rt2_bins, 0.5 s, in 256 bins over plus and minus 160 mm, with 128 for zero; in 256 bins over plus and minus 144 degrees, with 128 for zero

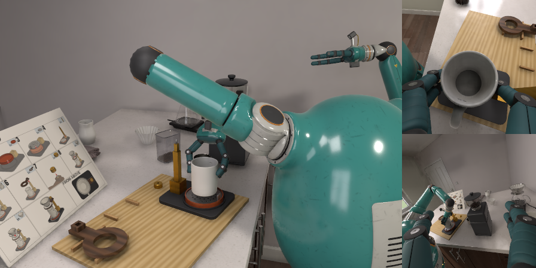R 400 -195 392, 26 96 -7, 92 -27 -30, 126, tips 0 -75 146, 12 74 147, -12 74 147. L 198 324 118, -53 36 -77, 56 83 1, 70, tips 0 45 146, 12 -43 147, -12 -42 147. Base. Camera -678 617 579, 89 -29 -35, -31 -95 -1

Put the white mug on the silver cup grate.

0 128 128 128 128 128 128 0 128 128 128 128 128 128 128 128 128 128 129 118 128 128 128 142 128 128 128 128 128 128 128 128 128 128 128 128
